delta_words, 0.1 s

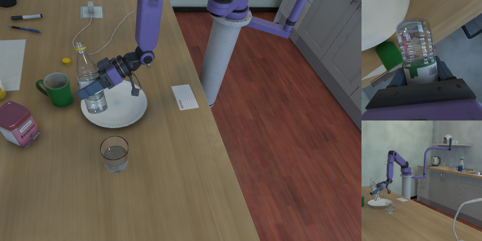R -219 603 558, -82 41 -39, 22 -41 -89, 62. Camera 742, 11 78 61, 99 -13 0

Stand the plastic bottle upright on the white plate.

R right 12 up 1 away 15 tipaway 8 cw 2 tipleft 4 close 3
